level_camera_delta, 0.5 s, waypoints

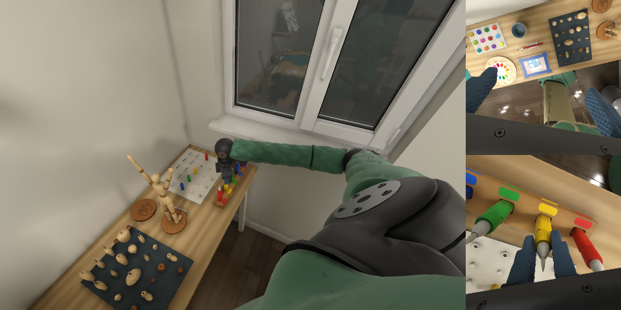R -31 755 609, 0 100 0, 16 0 -99, 20. L -547 100 135, 0 100 0, 80 0 60, 110. Base. Head -37 43. Camera 1651, 0 69 72, 100 0 0

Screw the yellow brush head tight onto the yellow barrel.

R500500500500418500515 L500500500 B500500500
